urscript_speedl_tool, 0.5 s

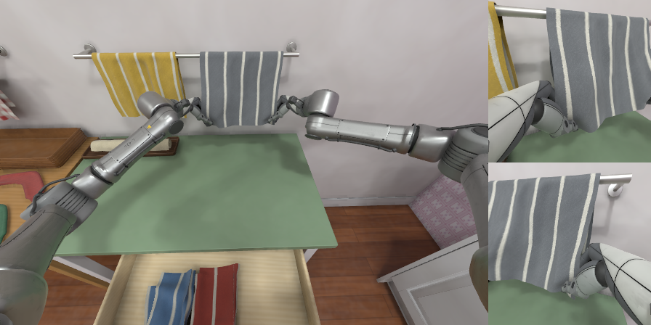R 108 410 649, -58 80 17, 0 -20 98, 0, tips 17 42 135, 25 56 136, 7 52 136, -12 51 132. L -138 416 643, 58 80 17, 0 20 -98, 0, tips 17 -40 135, 26 -52 135, 7 -53 137, -12 -51 131. Base. Head 0 46. Camera 1428, 0 72 69, 100 0 0

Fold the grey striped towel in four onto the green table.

speedl(in_tool([0.000, 0.002, 0.000, 0.00, 0.00, 0.00]), a=5) # right
rq_move(255) # right
set_thumb([0.000, 0.000, 0.000]) # right
set_index([0.000, 0.000, 0.000]) # right
set_middle([0.000, 0.000, 0.000]) # right
set_ring([0.000, 0.000, 0.000]) # right
speedl(in_tool([0.000, 0.000, 0.000, 0.00, 0.00, 0.00]), a=5) # left
rq_move(254) # left
set_thumb([0.000, 0.000, 0.000]) # left
set_index([0.000, 0.000, 0.000]) # left
set_middle([0.000, 0.000, 0.000]) # left
set_ring([0.000, 0.000, 0.000]) # left
set_base([0.000, 0.000, 0.000])
set_head([0.00, 0.00])
